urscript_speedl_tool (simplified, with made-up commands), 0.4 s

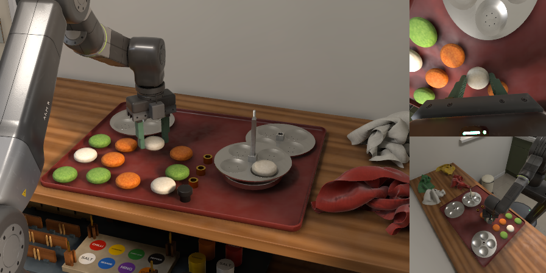R -133 659 1221, 0 100 0, 89 0 46, 53. Base. Camera 702, 0 47 88, 100 1 0

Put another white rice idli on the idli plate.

speedl(in_tool([-0.105, 0.114, -0.062, 0.00, 0.00, 0.00]), a=5)
rq_move(136)
set_base([0.000, 0.000, 0.000])
